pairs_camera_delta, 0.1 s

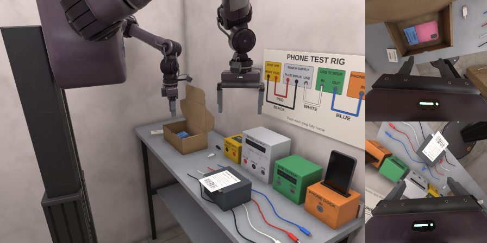R 181 -39 794, 5 94 35, -96 -5 28, 110. L -46 -48 1173, 5 94 35, 16 34 -93, 63. Base. Camera 546, -5 -94 -35

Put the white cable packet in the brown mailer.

R: position x=+1 y=+1 z=-2 rotation rx=-0.9 ry=-14.3 rz=-5.3 | L: position x=+0 y=+0 z=+0 | base forward=+0 left=+0 turn_left=+0.0
